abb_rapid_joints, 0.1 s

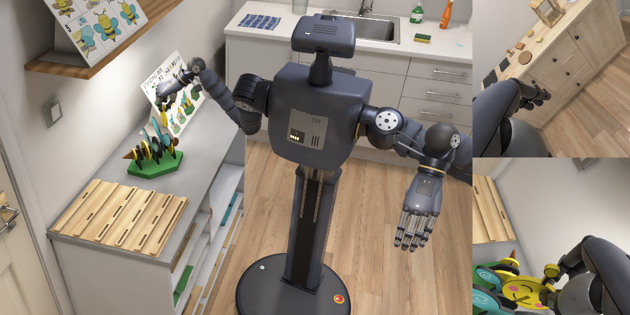R joints -36 12 109 126 63 -92 -28, 21 -627 286, 0 -26 -97, 76 -63 17, 0, tips 15 39 124, 16 56 125, 7 45 63, -10 42 56, -22 42 51. L joints 56 79 -17 125 83 -98 38, 422 358 457, 0 0 -100, -100 0 0, 96, tips 15 12 123, 21 -106 124, 4 -106 125, -13 -107 122, -28 -104 102. Torso joints 790. Base. Camera 1286 347 1223, -71 -36 -60, -46 89 2
T_ROB_R: MoveAbsJ [-35.7,11.9,109.4,125.7,63.0,-91.9,-28.1], vmax, fine, tool0;
T_ROB_R: g_MoveTo 0.0;
T_ROB_R: Set_thumb [15.4,39.5,123.8];
T_ROB_R: Set_index [16.4,55.8,125.1];
T_ROB_R: Set_middle [6.9,44.7,62.8];
T_ROB_R: Set_ring [-10.0,42.2,56.1];
T_ROB_R: Set_little [-22.0,42.1,50.6];
T_ROB_L: MoveAbsJ [56.1,78.7,-17.1,125.2,82.5,-98.0,38.2], vmax, fine, tool0;
T_ROB_L: g_MoveTo 96.0;
T_ROB_L: Set_thumb [15.1,12.0,123.1];
T_ROB_L: Set_index [21.1,-105.7,124.2];
T_ROB_L: Set_middle [4.0,-106.2,125.3];
T_ROB_L: Set_ring [-12.5,-106.9,121.5];
T_ROB_L: Set_little [-28.1,-104.4,102.2];
Set_torso [790.2];
Set_base [0.0,0.0,0.0];

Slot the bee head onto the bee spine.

T_ROB_R: MoveAbsJ [-38.0,10.8,114.7,119.4,70.8,-93.1,-37.9], vmax, fine, tool0;
T_ROB_R: Set_thumb [17.0,50.5,119.8];
T_ROB_R: Set_index [18.0,45.2,120.9];
T_ROB_R: Set_middle [6.9,44.7,62.7];
T_ROB_R: Set_ring [-10.5,41.6,56.8];
T_ROB_R: Set_little [-21.6,42.1,50.4];
T_ROB_L: MoveAbsJ [56.2,78.5,-17.2,125.1,82.4,-98.2,38.2], vmax, fine, tool0;
Set_base [0.0,-0.1,0.0];
